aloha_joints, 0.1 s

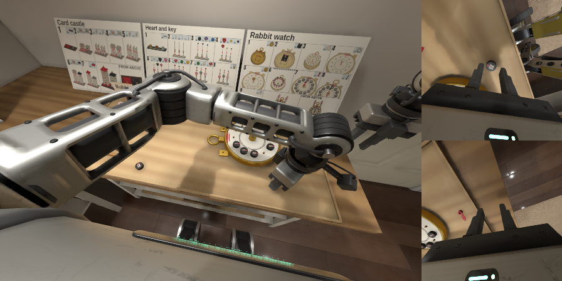R joints 66 68 -65 96 -98 94 38, 438 -380 90, 0 0 -100, -20 -98 0, 35. L joints 78 -13 -94 87 -102 88 -31, 293 -153 45, 0 0 -100, -75 67 0, 35. Torso joints 354. Base. Head 10 53. Camera 113 13 439, 59 10 -80, 17 -98 0
[1.357, -0.234, -1.640, 1.514, -1.775, 1.540, -0.543, 0.32, 1.158, 1.180, -1.140, 1.682, -1.718, 1.635, 0.665, 0.32, 0.354, 0.000, 0.000, 0.000, 0.175, 0.928]

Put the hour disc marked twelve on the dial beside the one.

[1.351, -0.234, -1.647, 1.510, -1.780, 1.533, -0.545, 0.32, 1.158, 1.180, -1.140, 1.681, -1.719, 1.635, 0.665, 0.32, 0.354, 0.000, 0.000, 0.000, 0.175, 0.927]
